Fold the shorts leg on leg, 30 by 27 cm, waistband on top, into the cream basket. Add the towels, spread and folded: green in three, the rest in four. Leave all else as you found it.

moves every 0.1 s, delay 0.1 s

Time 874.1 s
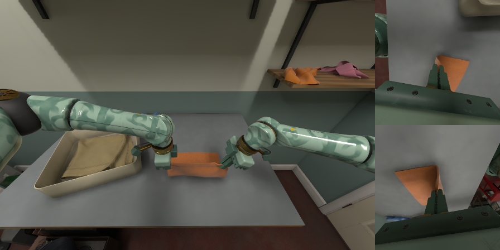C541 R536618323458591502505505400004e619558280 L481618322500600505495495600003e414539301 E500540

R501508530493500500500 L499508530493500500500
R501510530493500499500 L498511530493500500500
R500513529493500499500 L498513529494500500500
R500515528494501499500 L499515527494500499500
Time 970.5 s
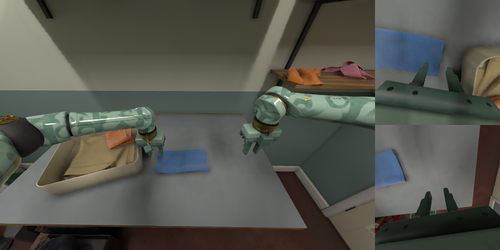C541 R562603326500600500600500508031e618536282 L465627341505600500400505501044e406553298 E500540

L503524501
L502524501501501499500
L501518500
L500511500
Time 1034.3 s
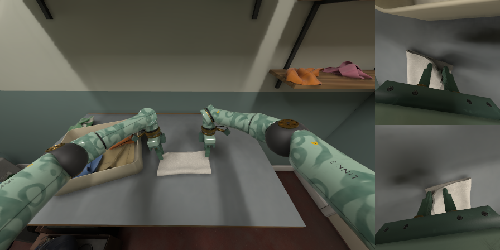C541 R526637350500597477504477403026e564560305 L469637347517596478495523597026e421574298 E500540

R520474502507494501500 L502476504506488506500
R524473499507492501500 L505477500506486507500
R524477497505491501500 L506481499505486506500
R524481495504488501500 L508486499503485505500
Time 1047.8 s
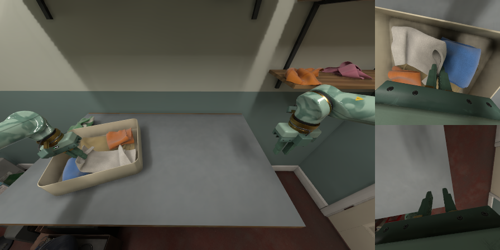C541 R590602325500600500600500500026e629533266 L387622333525597508408526471006e369557257 E500540

hold
hold
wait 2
L497498499499500502500
L494497499499500503500
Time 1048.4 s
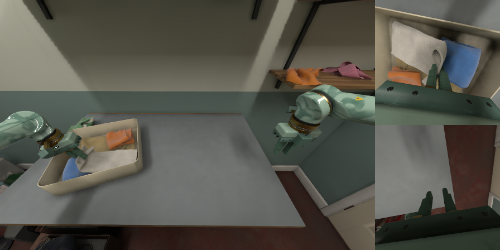C541 R590602325500600500600500500026e629533266 L387622333525597508408526471006e369557257 E500540

L493497499499500504500
L493497498499500504500
L496498499
hold
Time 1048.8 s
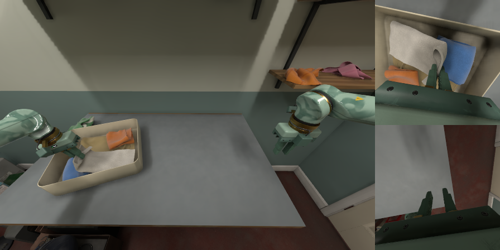C541 R590602325500600500600500500026e629533266 L384621333521598506407522471006e369556257 E500540

hold
hold
hold
L504495500499500503500
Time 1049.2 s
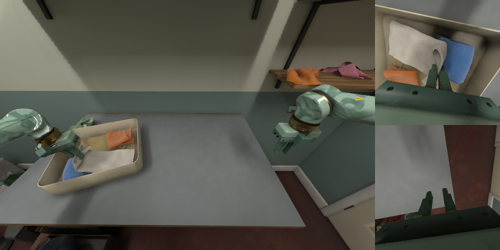C541 R590602325500600500600500500026e629533266 L384621332520598506407521471006e369556257 E500540

L509490501498501506500
L516486502498501509500
L520486503497501511500
L522491504496502512500
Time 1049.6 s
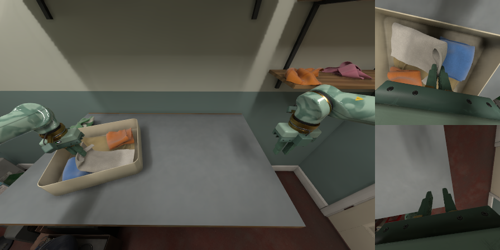C541 R590602325500600500600500500026e629533266 L389617333510599504405510471006e370555259 E500540

L524497504496502511500
L525500504497502511500
L525502504497502511500
L526502504497502511500
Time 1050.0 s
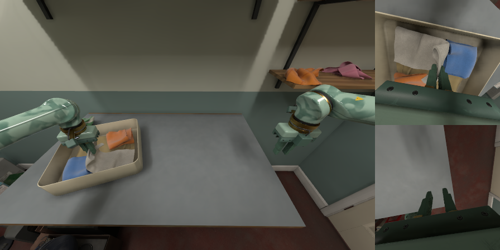C541 R590602325500600500600500500026e629533266 L399615335493600499404493474006e374555267 E500540

L525503503497502511500
L524507503497501510500
L524511503497501509500
L522514503497501509500
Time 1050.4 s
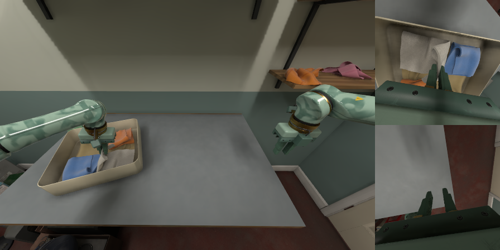C541 R590602325500600500600500500026e629533266 L410618337477597495406477477006e382556278 E500540

L521517502498501509500
L520519502499501508500
L517519501499500506500
L512515501499500503500
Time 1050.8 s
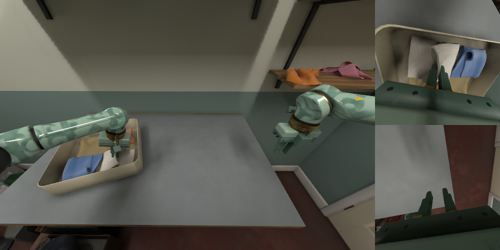C541 R590602325500600500600500500026e629533266 L418625338467594493409466478006e391559286 E500540

L507511500499500502500
L504505500
hold
hold
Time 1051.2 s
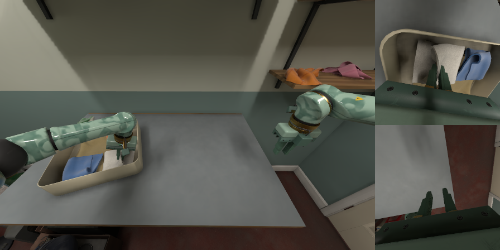C541 R590602325500600500600500500026e629533266 L422630339463592491410462479006e396562289 E500540

hold
hold
L501500500501500498500
L502500500502500495500
L504500500502500493500
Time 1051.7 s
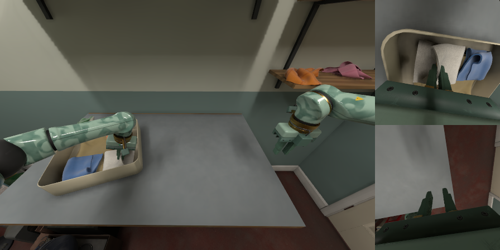C541 R590602325500600500600500500026e629533266 L422630339464593492409463479006e395562289 E500540

L505501501502500492500
L504500501501500493500
L502500500501500495500
L502500500
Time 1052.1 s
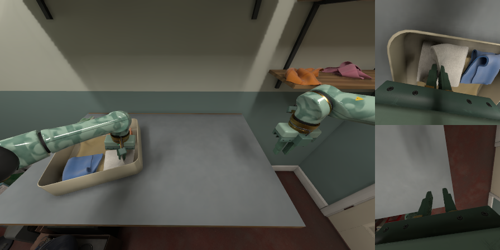C541 R590602325500600500600500500026e629533266 L424630339475597494406475478006e393563287 E500540

hold
L500499500
hold
L499499499500500500518
hold
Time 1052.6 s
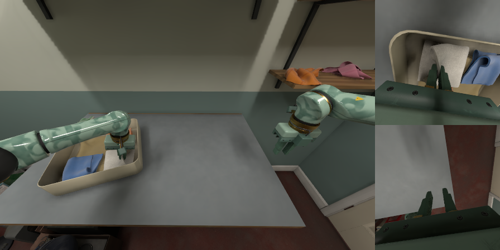C541 R590602325500600500600500500026e629533266 L424630339476597495406476478006e392563286 E500540

L500500500
hold
hold
hold
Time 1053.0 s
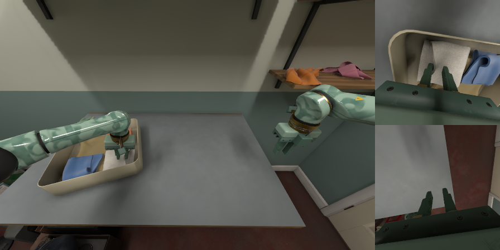C541 R590602325500600500600500500026e629533266 L424630339476597495406476478024e392563286 E500540

L501498499500500499500
L502491499501500496500
L502483500502500493500
L501474500502500491500
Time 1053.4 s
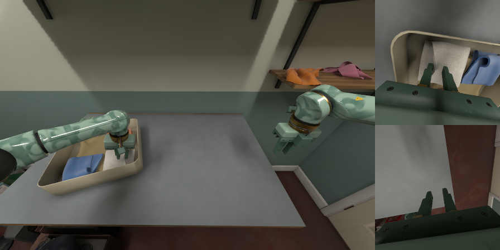C541 R590602325500600500600500500026e629533266 L424629339479598495405478477024e391562286 E500540

L498468499502500490500
L492468497502500489500
L485469495503500490500
L480474493503500494500
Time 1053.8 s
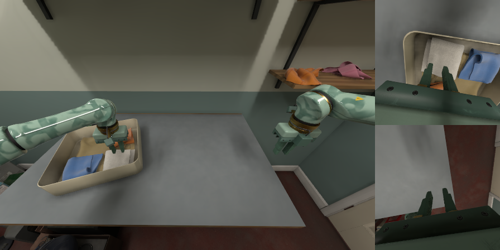C541 R590602325500600500600500500026e629533266 L423616339493600498403493477024e384557280 E500540

L478479493502499497500
L475482493502499499500
L471484492502499500500
L467487490502498501500
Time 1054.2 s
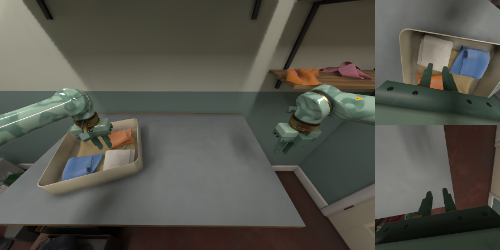C541 R590602325500600500600500500026e629533266 L413606336500600503403500476024e376553272 E500540

L466490490503498501500
L473493492
L482497495501499501500
L491499498
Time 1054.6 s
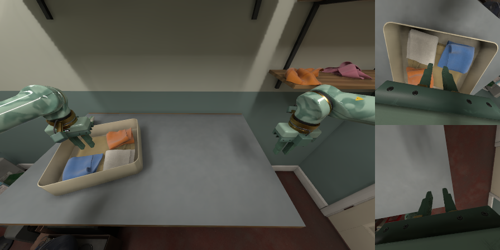C541 R590602325500600500600500500026e630533266 L400602332499600506403501474024e371551262 E500540

L497500499
hold
hold
hold
B502503498
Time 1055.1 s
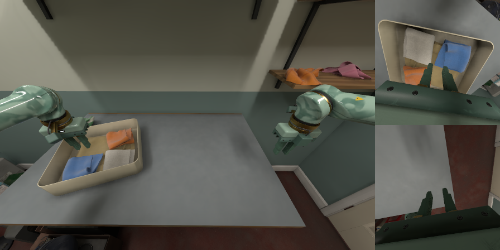C541 R590602325500600500600500500026e629533266 L398602332498600507404500473024e370551261 E500540

B506509495
B510515492
B514521489
B518526487
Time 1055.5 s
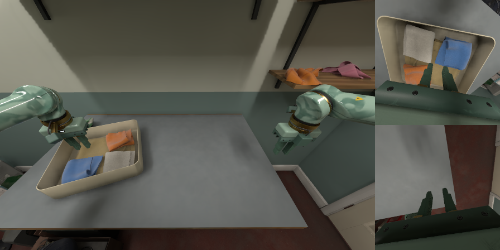C541 R590602325500600500600500500026e629534266 L398602332498600507404500473024e370551261 E500540

B521530484
B523534482
B525537481
B527538480
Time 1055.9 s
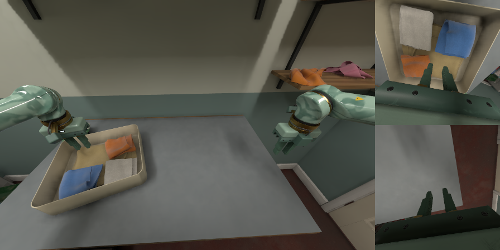C541 R590602325500600500600500500026e629533266 L398602332498600507404500473024e370551261 E500540

B527539479
B526538479
B525536481
B524534483
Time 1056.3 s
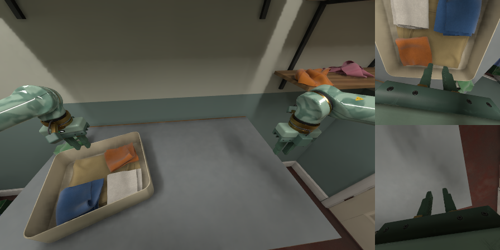C541 R590602325500600500600500500026e630533266 L398602332498600507404500473024e370551261 E500540

B521531484
B518526486
B514521489
B510515492
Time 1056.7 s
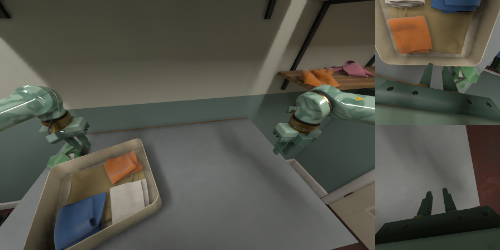C541 R590602325500600500600500500026e630533266 L398602332498600506404500473024e371551261 E500540

B506508495
hold
hold
hold
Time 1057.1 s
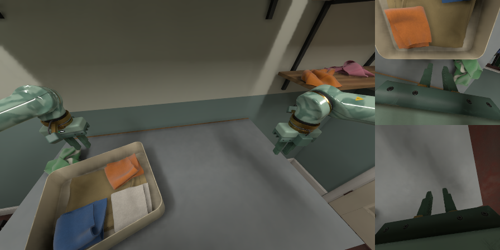C541 R590602325500600500600500500026e630533266 L398602332498600506404500473024e370551261 E500540

hold
hold
hold
hold
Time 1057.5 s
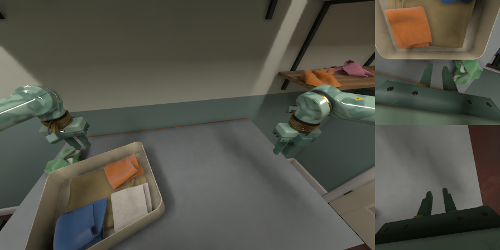C541 R590602325500600500600500500026e630533266 L398602332498600507404500473024e370551261 E500540

L490498502500498500536
L479497505500496500500
L469496507500494500500
L462496508500492500500
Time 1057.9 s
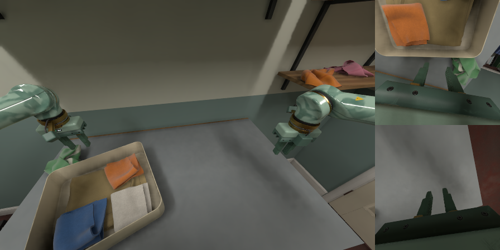C541 R590602325500600500600500500026e629533266 L393601333498600506404500470057e370550261 E500540

L458498508501492500500
L457499506501493501500
L457501504501496501500
L458502504502499501500
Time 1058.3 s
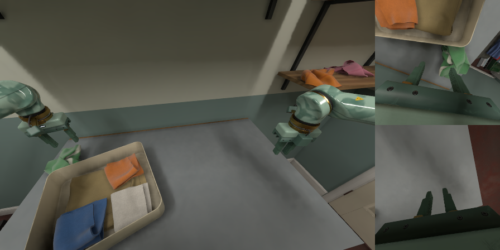C541 R590602325500600500600500500026e629533266 L376601336498600506408500460060e370550260 E500540

L458505503502501501500
L460507501502502502500
L468507500
L478505500502501501500
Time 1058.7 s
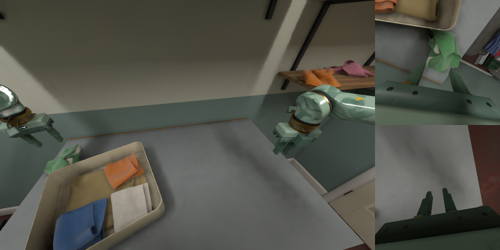C541 R590602325500600500600500500026e629533266 L358603337497600508408500460060e370551261 E500540

L490502500
hold
hold
L492502500503502501486
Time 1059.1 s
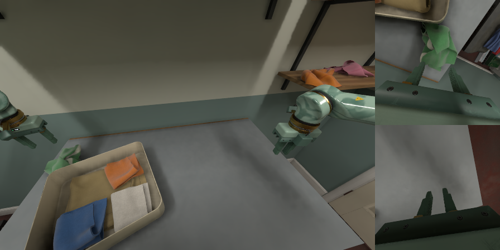C541 R590602325500600500600500500026e629533266 L352604337497599510408501461060e370552261 E500540

L483505501506505502500
L476509501509507502500
L472512501512508502500
L472515502513509502500
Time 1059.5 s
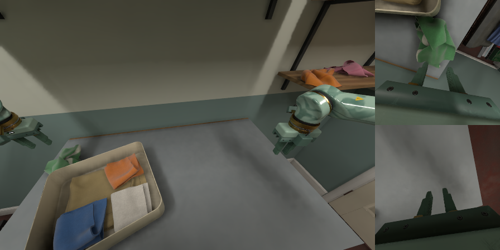C541 R590602325500600500600500500026e629533266 L347606338496599516406501466046e369553258 E500540

L475517502513510503500
L478519502513510503500
L480520502513509503500
L483521503512508502500
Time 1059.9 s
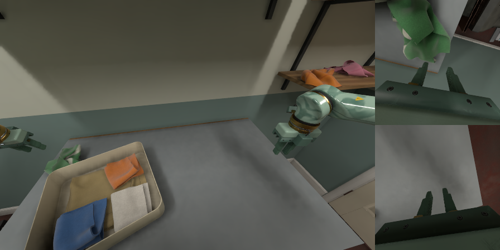C541 R590602325500600500600500500026e629533266 L335615339497593536402503482046e368555253 E500540

L487523503511508501500
L490527503510506501500
L491531502509505500500
L493533502507503500500
